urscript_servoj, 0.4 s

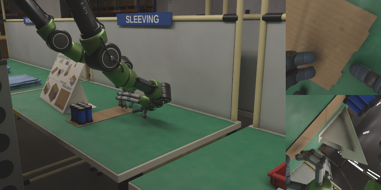R joints 5 17 46 62 -65 -165, 509 -45 71, -26 95 -17, -72 -7 70, 126, tips 0 -75 146, 12 74 146, -12 74 146. L joints -19 29 43 -18 -52 -138, 596 54 7, -24 -6 -97, 94 25 -25, 43, tips 0 30 129, 12 -30 131, -12 -30 131. Torso joints 751. Base. Camera -428 -1075 485, 69 68 -26, 70 -72 -3
servoj([0.0954, 0.2988, 0.8074, 1.0765, -1.1290, -2.8762]) # right
rq_move(0) # right
set_thumb([0.000, -0.075, 0.146]) # right
set_index([0.012, 0.074, 0.146]) # right
set_middle([-0.012, 0.074, 0.146]) # right
servoj([-0.3280, 0.5077, 0.7518, -0.3112, -0.9021, -2.4068]) # left
rq_move(168) # left
set_thumb([0.000, 0.030, 0.129]) # left
set_index([0.012, -0.030, 0.131]) # left
set_middle([-0.012, -0.030, 0.131]) # left
set_torso([0.751])
set_base([0.000, 0.000, 0.0000])

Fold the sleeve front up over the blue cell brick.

servoj([0.0930, 0.3018, 0.8043, 1.0750, -1.1270, -2.8747]) # right
servoj([-0.3277, 0.5110, 0.7392, -0.3098, -0.8972, -2.4060]) # left
rq_move(159) # left
set_thumb([0.000, 0.034, 0.131]) # left
set_index([0.012, -0.031, 0.130]) # left
set_middle([-0.012, -0.031, 0.130]) # left
set_base([0.000, 0.000, -0.0002])
